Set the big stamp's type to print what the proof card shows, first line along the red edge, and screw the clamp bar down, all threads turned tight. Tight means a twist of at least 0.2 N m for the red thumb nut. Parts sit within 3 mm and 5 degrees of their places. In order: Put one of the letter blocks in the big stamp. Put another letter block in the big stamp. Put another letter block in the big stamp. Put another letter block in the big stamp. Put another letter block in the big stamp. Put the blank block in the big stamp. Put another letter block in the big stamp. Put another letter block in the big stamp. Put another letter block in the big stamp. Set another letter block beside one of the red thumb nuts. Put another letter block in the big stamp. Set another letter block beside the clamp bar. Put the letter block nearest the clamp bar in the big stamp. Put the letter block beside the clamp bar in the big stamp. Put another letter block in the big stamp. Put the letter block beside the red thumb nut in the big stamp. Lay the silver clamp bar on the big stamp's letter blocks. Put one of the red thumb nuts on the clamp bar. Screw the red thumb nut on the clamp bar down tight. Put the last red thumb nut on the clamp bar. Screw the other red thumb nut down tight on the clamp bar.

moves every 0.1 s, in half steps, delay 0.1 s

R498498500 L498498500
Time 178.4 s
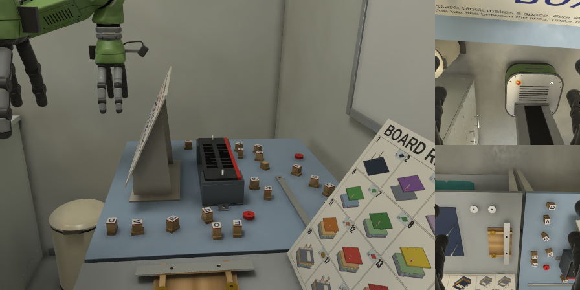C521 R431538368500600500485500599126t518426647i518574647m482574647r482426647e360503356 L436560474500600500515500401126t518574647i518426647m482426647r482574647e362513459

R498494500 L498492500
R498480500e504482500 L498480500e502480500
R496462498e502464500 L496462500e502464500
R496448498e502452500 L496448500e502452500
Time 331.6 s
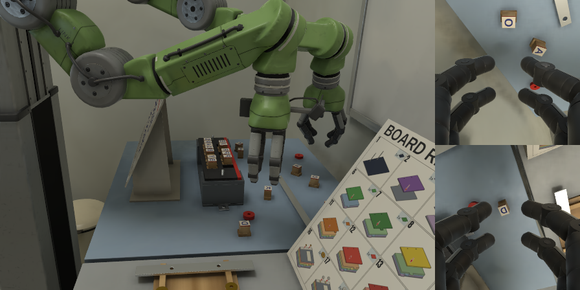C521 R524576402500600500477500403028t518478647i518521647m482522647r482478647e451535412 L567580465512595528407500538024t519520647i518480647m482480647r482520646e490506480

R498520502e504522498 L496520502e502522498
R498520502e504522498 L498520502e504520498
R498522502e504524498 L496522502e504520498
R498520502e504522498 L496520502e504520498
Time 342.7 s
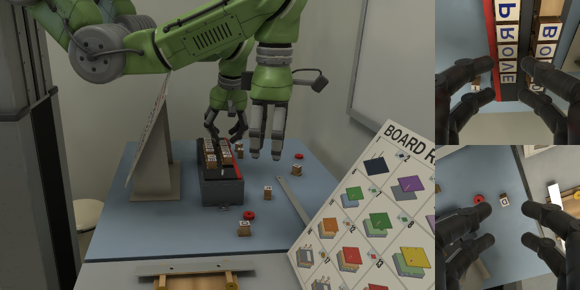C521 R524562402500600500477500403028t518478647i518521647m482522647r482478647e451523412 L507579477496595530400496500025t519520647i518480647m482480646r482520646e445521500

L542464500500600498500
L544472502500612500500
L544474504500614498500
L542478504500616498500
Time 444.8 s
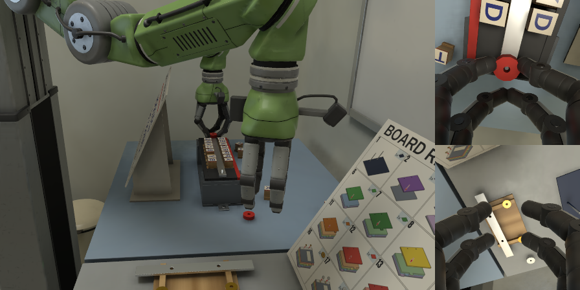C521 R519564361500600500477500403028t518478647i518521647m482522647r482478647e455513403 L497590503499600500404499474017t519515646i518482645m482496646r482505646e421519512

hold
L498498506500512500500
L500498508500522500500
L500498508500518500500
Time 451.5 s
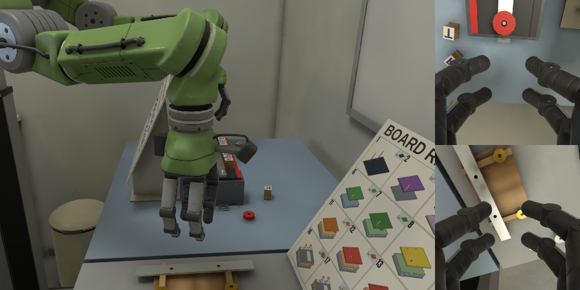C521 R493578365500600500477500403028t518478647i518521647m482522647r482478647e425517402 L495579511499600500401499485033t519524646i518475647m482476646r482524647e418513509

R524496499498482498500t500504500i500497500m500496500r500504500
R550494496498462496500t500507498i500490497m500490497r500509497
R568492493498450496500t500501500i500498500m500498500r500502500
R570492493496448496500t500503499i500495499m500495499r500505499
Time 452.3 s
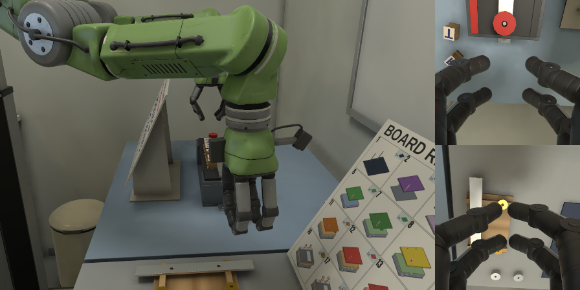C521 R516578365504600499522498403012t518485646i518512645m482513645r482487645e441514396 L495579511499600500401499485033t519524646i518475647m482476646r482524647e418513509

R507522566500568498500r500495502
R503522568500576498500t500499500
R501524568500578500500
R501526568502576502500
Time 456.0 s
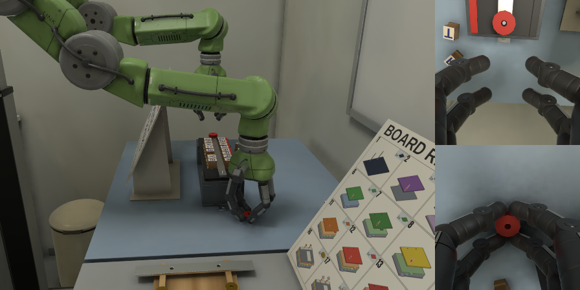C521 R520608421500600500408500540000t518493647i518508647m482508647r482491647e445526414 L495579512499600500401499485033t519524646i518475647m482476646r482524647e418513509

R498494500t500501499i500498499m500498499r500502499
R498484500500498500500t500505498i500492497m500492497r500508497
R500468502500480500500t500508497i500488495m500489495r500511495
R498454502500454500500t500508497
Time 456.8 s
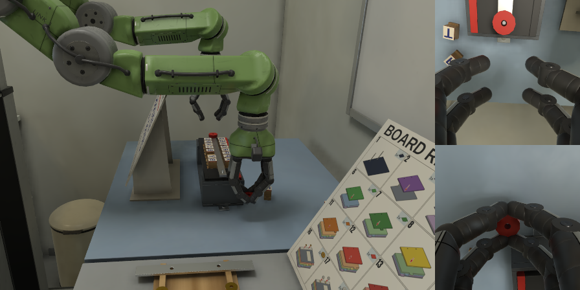C521 R519594422501600500403500475000t519495647i518506647m482506646r482494646e442524414 L495579512499600500401499485033t519524646i518475647m482476646r482524647e418513509

R487452515500394502500
R483456517500394502500
R479462523500394502500
R473470529500394500500
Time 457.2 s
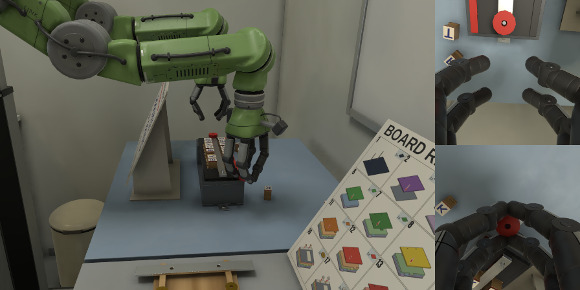C521 R516585425500600500439500421000t519495647i518506647m482506646r482494646e440522414 L495579512499600500401499485033t519524646i518475647m482476646r482524647e418513509

R468478535500394500500
R466486539500394500500
R464494542500396500500e478486507 Le502502500
R462500544500402502500
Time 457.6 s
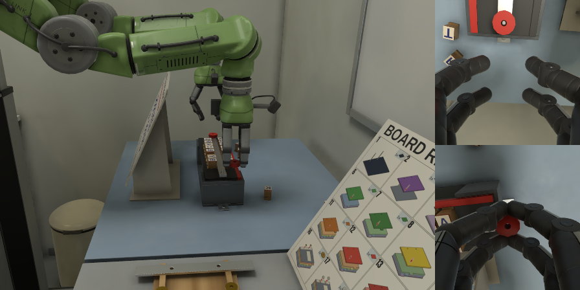C521 R510581433501600500511500401000t519495647i518506647m482506646r482494646e435520416 L495579512499600500401499485033t519524646i518475647m482476646r482524647e418513509

R468508537500420502500
R479520521500446500500
R490520510502472500500
R494512502
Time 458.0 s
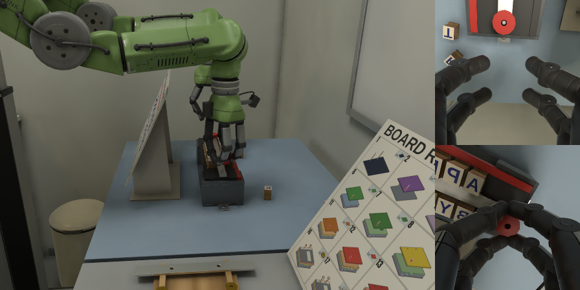C521 R505585440500600500559500419000t519495647i518506647m482506646r482494646e431519417 L495579512499600500401499485033t519524646i518475647m482476646r482524647e418514509

R498502500
hold
hold
R498504500
R500510498
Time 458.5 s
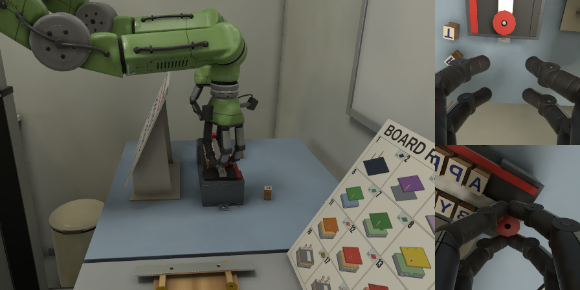C521 R505585440500600500559500419000t519495647i518506647m482506646r482494646e431519417 L495579512499600500401499485033t519524646i518475647m482476646r482524647e418514509

R500514498
R500512500
R498506500
hold
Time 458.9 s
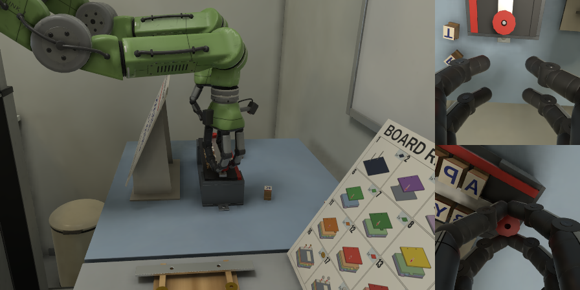C521 R505588440500600500559500419000t519495647i518506647m482506646r482494646e431519417 L495579512499600500401499485033t519524646i518475647m482476646r482524647e418514509

Rt500505497i500493496m500493497r500507497
hold
Rt500506497i500491496m500492496
Rt500507497i500490496m500491496r500509496
R498498500500506500500
R498498500500546500500
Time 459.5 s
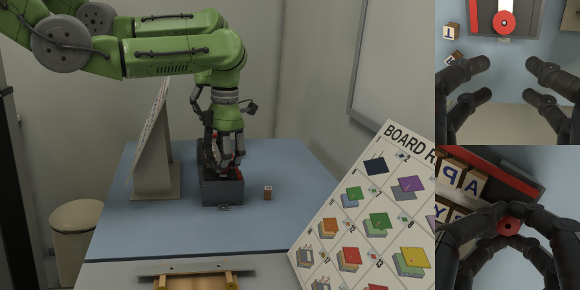C521 R505588440500600500559500419000t519495646i518506646m482506646r482494646e431520417 L495579512499600500401499485033t519524646i518475647m482476646r482524647e418514509

R498498500500590500500
R498500500500612500500m500490496r500510496
R498500500500616500500t500508496i500488495m500489495r500511495
R498498500498618500500t500509496i500487494m500487494r500512494
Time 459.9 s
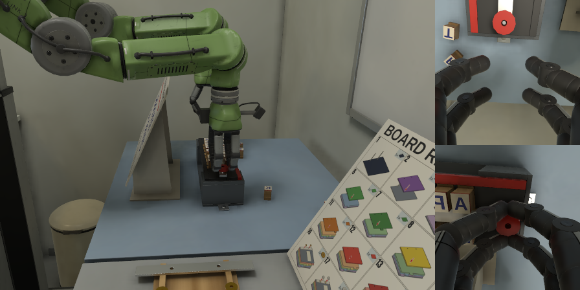C521 R505588440500600500501500400000t519495646i518506646m482506646r482495646e431522417 L495579512499600500401499485033t519524646i518475647m482476646r482524647e418514509

R498498500498618500500t500510496i500486494r500512494
R498500500500618500500
R498500500500618500500
R498498500500618500500
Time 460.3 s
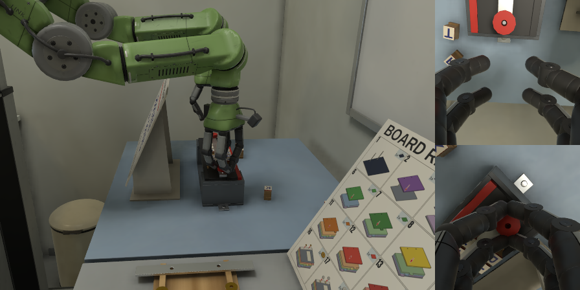C521 R505588440500600500425500434000t519495647i518506647m482506646r482495646e431524417 L495579512499600500401499485033t519524646i518475647m482476646r482524647e418514509

R496500500500616500500
R498500500500618500500m500486494r500513494
R498500500500618500500
R498500500500618500500
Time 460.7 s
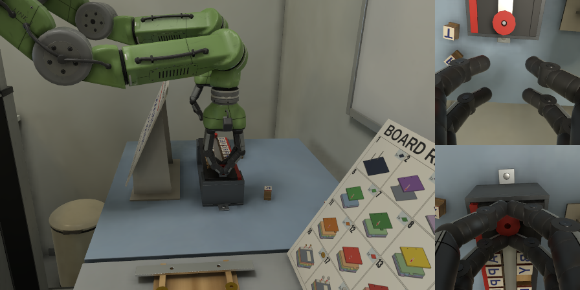C521 R505588440500600500401500512000t519495647i518506647m482506646r482495646e431526417 L495579512499600500401499485033t519524646i518475647m482476646r482524647e418514509

R498498500500618500500
R498498500500618500500
R498500500500618500500
R498500500500618500500
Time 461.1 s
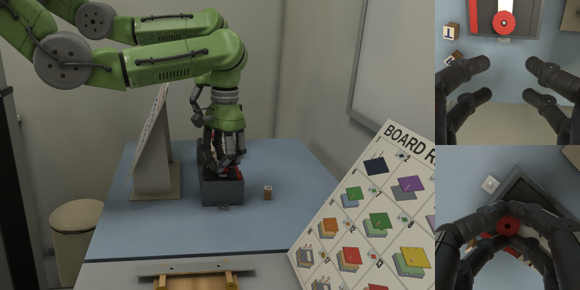C521 R505588440500600500443500582000t519495647i518506647m482506647r482495646e431528417 L495579512499600500401499485033t519524646i518475647m482476646r482524647e418514509

R498498500500618500500
R498500500500618500500
R498500500500618500500
R498500500500616500500
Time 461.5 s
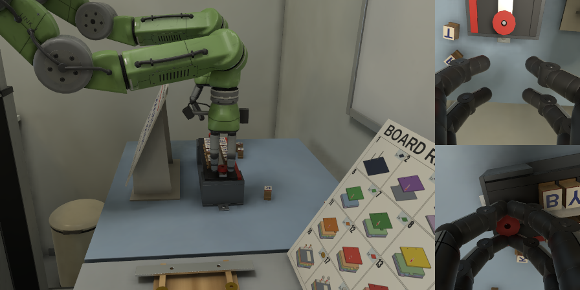C521 R505588440500600500524500597000t519495647i518506647m482506647r482495646e431529417 L495579512499600500401499485033t519524646i518475647m482476646r482524647e418514509

R498500500500616500500
R498500500500618500500
R498498500500618500500
R498498500500618500500
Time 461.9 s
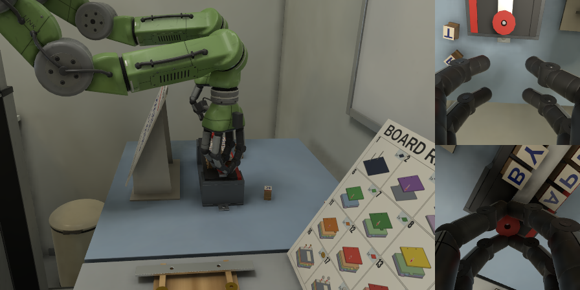C521 R505588440500600500583500556000t519495647i518506647m482506647r482495646e431530417 L495579512499600500401499485033t519524646i518475647m482476646r482524647e418514509

R498500500500610500500
R498500500500572500500i500486493
hold
Rt500509496i500488494m500488494r500511495
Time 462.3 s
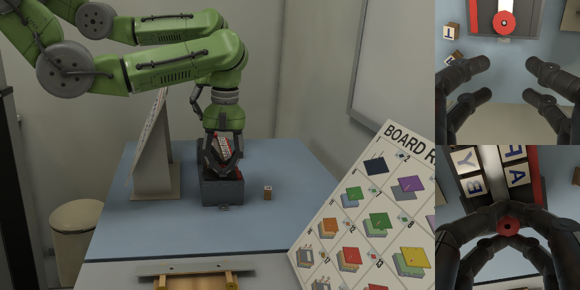C521 R505588440500600500599500486000t519495647i518506647m482506647r482495646e431531417 L495579512499600500401499485033t519524646i518475647m482476646r482524647e418514509

Rt500507496i500490495m500490495r500509496
hold
Rm500490496
hold
R498500500
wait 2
R498500500500452498500t500506497i500492496m500492496r500507496
R498500500500404500500t500500499i500499498m500498498r500501498
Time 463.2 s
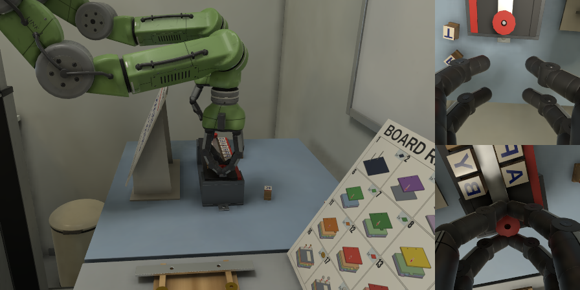C521 R505588440500600500599500489000t519494646i518506646m482506647r482495646e431531417 L495579512499600500401499485033t519524646i518475647m482476646r482524647e418514509

R498498500500380500500t500494500i500506500m500506500r500494500
R500494500502376500500t500492500i500508500m500509500r500492500
R498496500500376500500t500493501r500494501
R498498500500376500500m500505501
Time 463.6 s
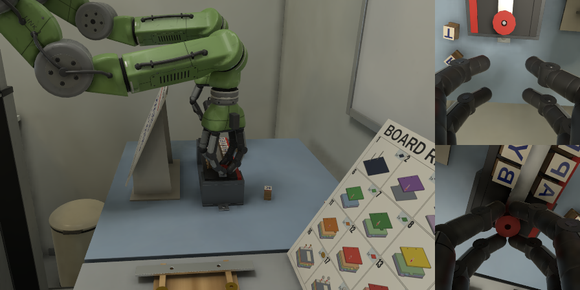C521 R505588440500600500581500559005t519489646i518511646m482510646r482489646e431530417 L495579512499600500401499485033t519524646i518475647m482476646r482524647e418514509

R498498500500376500500
R500498498500378500500r500499500
R498498500500378500500
R498498500500378500500
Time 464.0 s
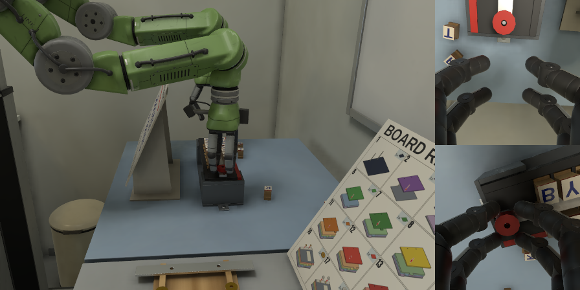C521 R505588439500600500505500600013t519486647i518514646m482515647r482486647e431529417 L495579512499600500401499485033t519524646i518475647m482476646r482524647e418514509

R498500500500376500500m500499500
R498500500500376500500
R498498500500376500500
R498498500500378500500
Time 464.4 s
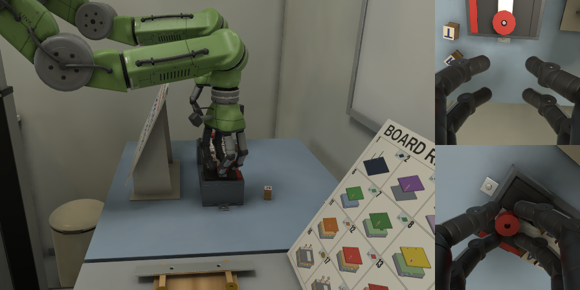C521 R505588440499600500419500559013t519486647i518514646m482514647r482486647e431527417 L495579512499600500401499485033t519524646i518475647m482476646r482524647e418514509

R498498500500378500500
R498498500500376500500
R498500498500376500500
R498498500502378500500
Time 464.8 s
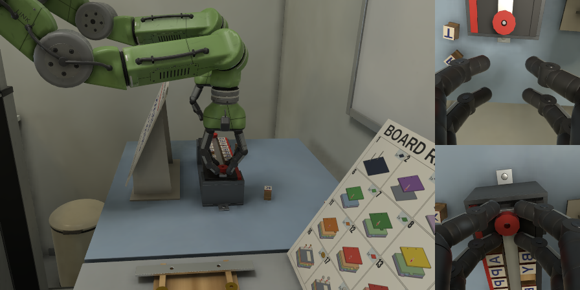C521 R505588440499600499403499474013t519486647i518514646m482514647r482486647e431525417 L495579512499600500401499485033t519524646i518475647m482476646r482524647e418514509

R498498500502378500500
R498500500500376498500
R498500498500376498500
R498498500500376500500
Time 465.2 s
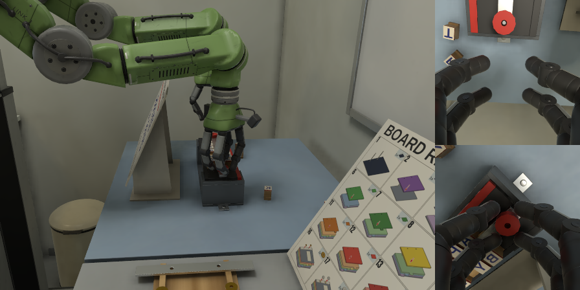C521 R505588440500600500459500409013t519486647i518514646m482514647r482486647e431524417 L495579512499600500401499485033t519524646i518475647m482476646r482524647e418514509

R498498500500378500500
R498498500500378500500
R498500500500376500500
R498502498500384500500
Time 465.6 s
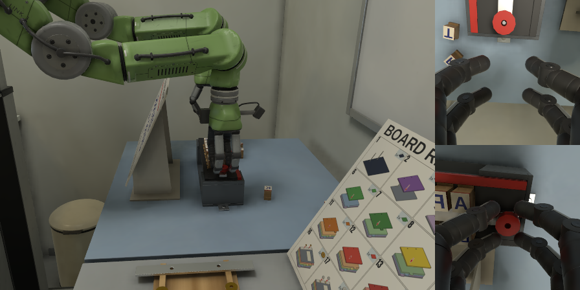C521 R505588440500600500544500410013t519486647i518514646m482514647r482486647e431522417 L495579512499600500401499485033t519524646i518475647m482476646r482524647e418514509

R498502498500426500500
R498500500502472500500
hold
R498498500500500500500
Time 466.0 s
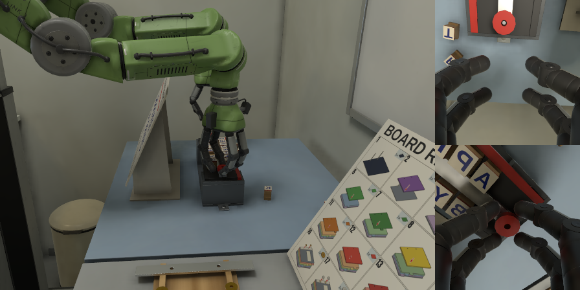C521 R505588439500600500578500438013t519486647i518514646m482514647r482486647e431521417 L495579512499600500401499485033t519524646i518475647m482476646r482524647e418514509

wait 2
Rt500504500i500498500m500496500r500503500
Rt500506500i500495500m500494500r500505500
Rt500506500m500494500r500505500
Rt500506500i500495500m500494500r500505500
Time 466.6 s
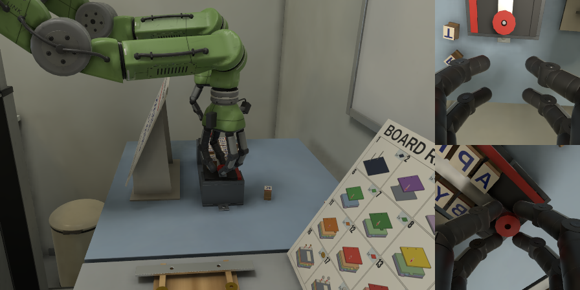C521 R505588440500600500578500438006t519490647i518512647m482510647r482489647e431521417 L495579512499600500401499485033t519524646i518475647m482476646r482524647e418514509

R498500500500508500500t500505500i500495500m500495500r500505500
R498500500500546500500i500495500r500505500
R498498500500588500500t500502499i500498499m500497499r500502499
R498498500500610500500t500506497i500494497m500492496r500507497
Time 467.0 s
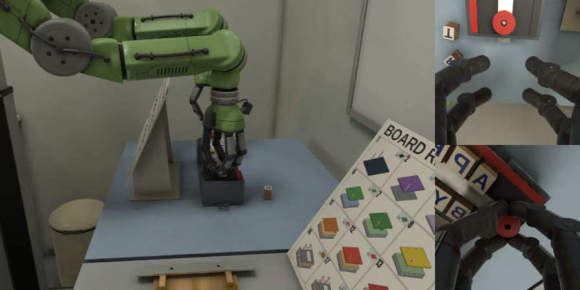C521 R505588440500600500563500422000t519494648i518508647m482507648r482493647e431522417 L495579512499600500401499485033t519524646i518475647m482476646r482524647e418514509

R498498500500614500500t500511495i500488494m500485493r500512494
R498500498500616500500t499511495i500486494m500483492r500514493
R498498498500616500500
R498498500498616500500
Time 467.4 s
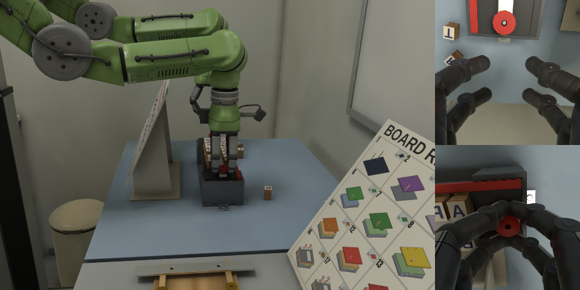C521 R505589439500600500486500401000t519496647i518507646m482505647r482494646e431524417 L495579512499600500401499485033t519524646i518475647m482476646r482524647e418514509

R498498500498616500500i500487494
R498498500500616500500t500510495
R498498500500616500500
R498498500500616500500
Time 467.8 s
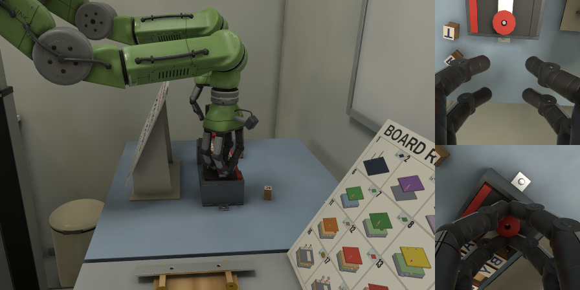C521 R505588439500600500417500444000t519496647i518507646m482505647r482494646e431526417 L495579512499600500401499485033t519524646i518475647m482476646r482524647e418514509

R498498500500614500500
R498498500500614500500
R500498500500616500500
R500498500500616500500
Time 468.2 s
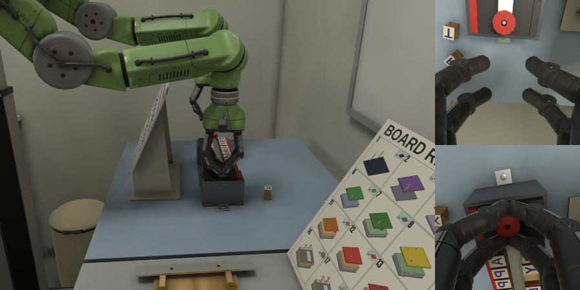C521 R505589439500600500401500512000t519496647i518507646m482505647r482494646e431527417 L495579512499600500401499485033t519524646i518475647m482476646r482524647e418514509

R498498500500616500500
R498498500498616500500
R498498500500616500500
R498498500500616500500
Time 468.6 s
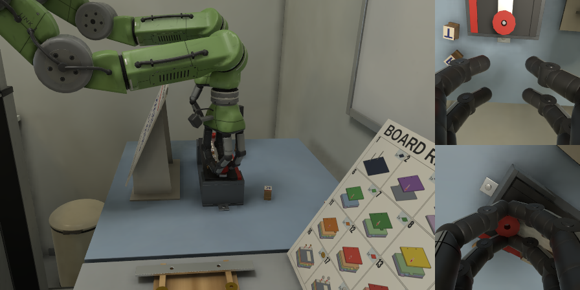C521 R505589440500600500451500587000t519496647i518507646m482505647r482494646e431529417 L495579512499600500401499485033t519524646i518475647m482476646r482524647e418514509

R498498500500616500500
R498498500500616500500
R498498500500614500500
R498498498500614500500
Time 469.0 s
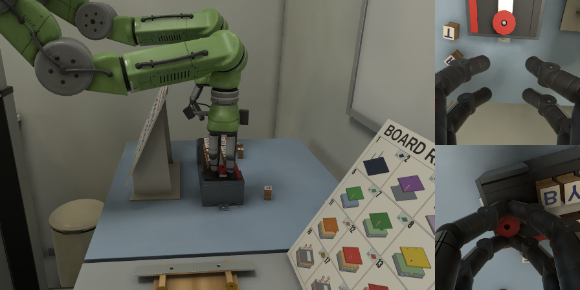C521 R505589440500600500532500595000t519496647i518507646m482505647r482494646e431530417 L495579512499600500401499485033t519524646i518475647m482476646r482524647e418514509

R498498498500616500500
R498498498500616500500
R498498500500616500500
R498498500500616500500
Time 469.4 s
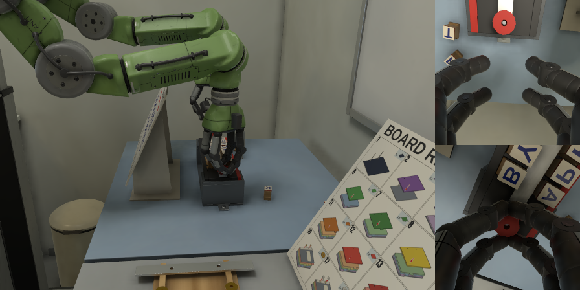C521 R505589440500600500591500541000t519496647i518507646m482505647r482494646e431531417 L495579512499600500401499485033t519524646i518475647m482476646r482524647e418514509

R498498500500608500500
R498498500500570498500
R498498500500528498500
Rt499508496i500489495m500487494r500511495
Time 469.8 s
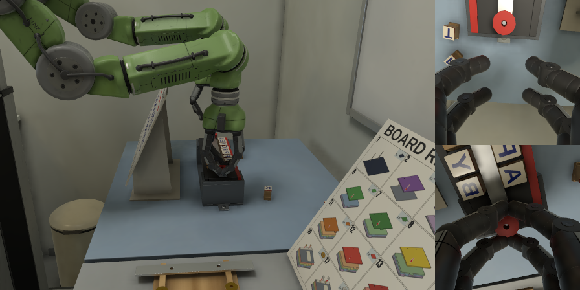C521 R505589439500600500598500480000t519496647i518507646m482505647r482494646e431532417 L495579512499600500401499485033t519524646i518475647m482476646r482524647e418514509

Rt499507497i500491496m500489495r500509496
R496498500500492500500
R496498500500454500500t500503497i500495497m500494496r500505497
R498498500500412500500t500496499i500502499m500502498r500497499
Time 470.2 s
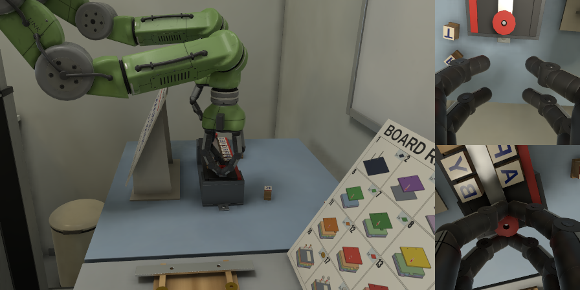C521 R505588439500600500598500482000t519496647i518507646m482506647r482494646e431532417 L495579512499600500401499485033t519524646i518475647m482476646r482524647e418514509

R498496500500388500500t500490500i500506500m500508499r500492500
R498494500500384500500i500507501m500508501
R498496500500384500500m500507501
R498498500500386500500
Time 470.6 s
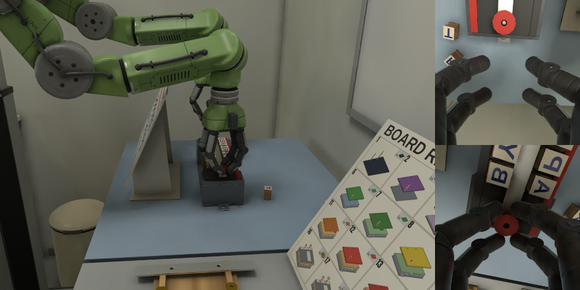C521 R505588440500600500586500550008t519488646i518512646m482511646r482488646e431531417 L495579512499600500401499485033t519524646i518475647m482476646r482524647e418514509

R498498500500386500500i500501500m500501500
R498500498500384500500
R498500498500384500500
R498498500500384500500
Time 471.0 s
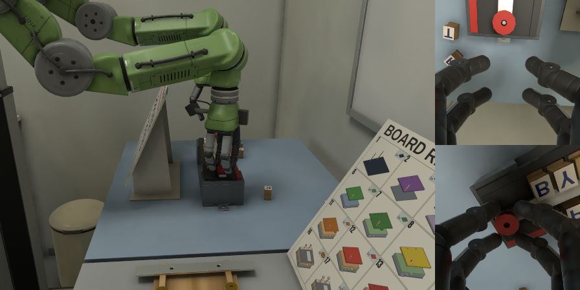C521 R505588439500600500521500598012t519486646i518514647m482514647r482486646e431530417 L495579512499600500401499485033t519524646i518475647m482476646r482524647e418514509

R498498500500384500500
R498498500500384500500
R498500500500384500500
R498498500500384498500
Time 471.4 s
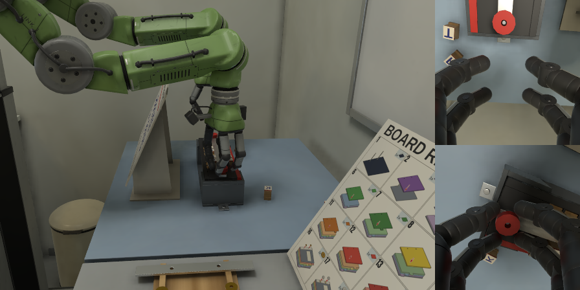C521 R505588439499600500434499575013t519486646i518514647m482514647r482486646e431528417 L495579512499600500401499485033t519524646i518475647m482476646r482524647e418514509

R498498500500386498500
R498500500500386500500
R498500500500384500500
R500498500500384500500
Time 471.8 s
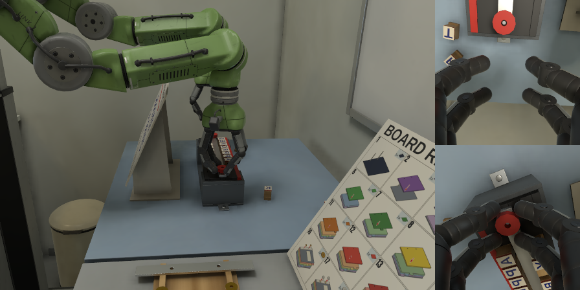C521 R505588439500600500401500513013t519486646i518514647m482514647r482486646e431527417 L495579512499600500401499485033t519524646i518475647m482476646r482524647e418514509

R498498500500384500500
R498498500500384500500
R498498500500386500500
R498498500500386500500
